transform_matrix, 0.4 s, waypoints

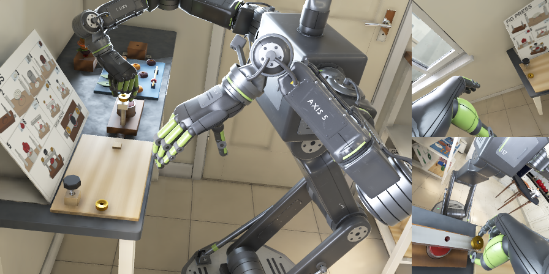R 456 -195 123, 0 0 -100, -81 59 0, 21, tips 16 22 125, 16 71 125, 6 45 63, -10 43 56, -22 42 51. L 407 358 325, 0 0 -100, -100 0 0, 96, tips 15 12 123, 21 -106 124, 4 -106 125, -13 -107 122, -28 -104 102. Base. Camera 613 987 806, -28 -78 -56, -96 26 13
right matrix: -0.585 -0.811 -0.004 0.456 -0.811 0.585 -0.004 -0.195 0.005 0.000 -1.000 0.123; gripper: 0.021; thumb: 0.016 0.022 0.125; index: 0.016 0.071 0.125; middle: 0.006 0.045 0.063; ring: -0.010 0.043 0.056; little: -0.022 0.042 0.051
left matrix: 0.001 -1.000 0.002 0.407 -1.000 -0.001 -0.005 0.358 0.005 -0.002 -1.000 0.325; gripper: 0.096; thumb: 0.015 0.012 0.123; index: 0.021 -0.106 0.124; middle: 0.004 -0.106 0.125; ring: -0.013 -0.107 0.122; little: -0.028 -0.104 0.102
base: 0.000 0.000 0.000

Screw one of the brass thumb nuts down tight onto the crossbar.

right matrix: 0.281 -0.960 -0.004 0.457 -0.960 -0.281 -0.018 -0.196 0.016 0.008 -1.000 0.124; thumb: 0.016 0.023 0.124; index: 0.016 0.070 0.125
left matrix: 0.000 -1.000 0.002 0.407 -1.000 0.000 -0.006 0.359 0.006 -0.002 -1.000 0.325
